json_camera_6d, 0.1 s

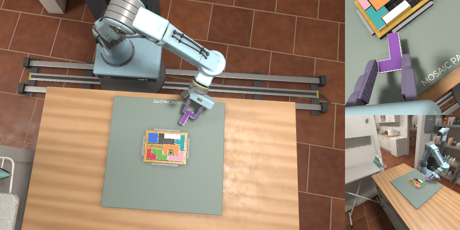R 52 -18 998, -41 79 45, -85 -51 12, 38. Base. Camera 1028, -1 -22 -98
{"arm": {"position": [0.052, -0.018, 0.998], "rotation": [-0.324, 0.330, -0.887, -0.851, -0.511, 0.121], "gripper": 0.038}, "base": [0.000, 0.000, 0.000]}

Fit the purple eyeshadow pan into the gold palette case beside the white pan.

{"arm": {"position": [0.057, 0.012, 0.981], "rotation": [-0.210, 0.375, -0.903, -0.942, -0.326, 0.084], "gripper": 0.027}, "base": [0.000, 0.000, 0.000]}
